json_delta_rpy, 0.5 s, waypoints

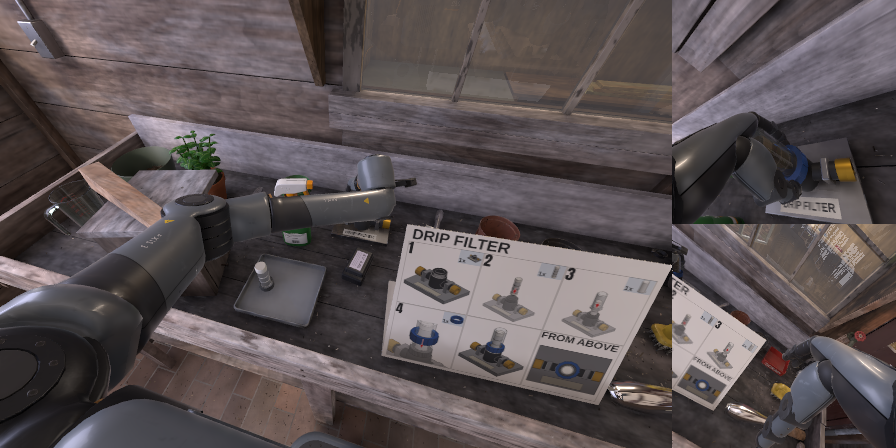R 360 -486 362, 0 0 -100, 100 0 0, 96, tips 17 -13 122, 29 106 123, 6 107 125, -18 107 121. L 699 101 88, 0 -2 -100, -88 -48 1, 49, tips 16 -14 123, 26 -79 124, 6 -79 124, -15 -72 121. Base. Head 16 47. Camera 126 22 630, 66 19 -73, 28 -96 0

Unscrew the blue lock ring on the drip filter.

{"right": {"position": {"x": 0.5, "y": -0.3, "z": -0.2}, "rotation": {"roll": 0.1, "pitch": 0.0, "yaw": 0.0}}, "left": {"position": {"x": 0.3, "y": -1.4, "z": -2.2}, "rotation": {"roll": 0.8, "pitch": 0.5, "yaw": 45.7}, "grip": 0.35, "thumb": {"thumb_x": 2.2, "thumb_y": -13.5, "thumb_z": -1.3}, "index": {"index_x": -1.0, "index_y": 9.6, "index_z": -1.1}, "middle": {"middle_x": 0.0, "middle_y": 6.5, "middle_z": -1.1}, "ring": {"ring_x": -0.3, "ring_y": 0.1, "ring_z": 0.0}}}
